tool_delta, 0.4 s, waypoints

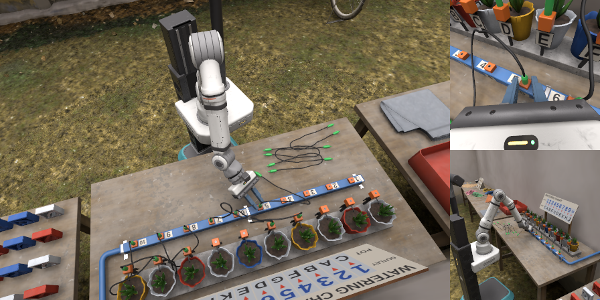R 85 906 310, 57 60 -56, -70 -1 -72, 24. Base. Camera 969, -4 85 52, 100 5 0

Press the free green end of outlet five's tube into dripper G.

R492497475500493500500 B500500500
